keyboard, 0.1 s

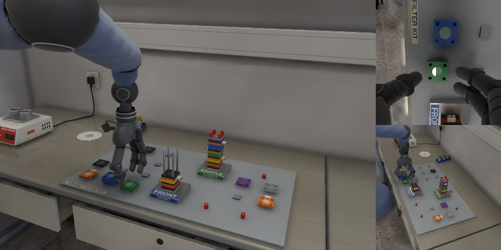R -174 480 866, 1 100 1, 40 -1 92, 55, tips 0 -40 177, 15 38 178, -15 38 179. Base. Camera 552, 1 34 94, 100 -2 0

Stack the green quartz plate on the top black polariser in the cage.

> a1 f4 s1 x2 thumb 0 3 -1 index 0 -2 0 middle 0 -3 0
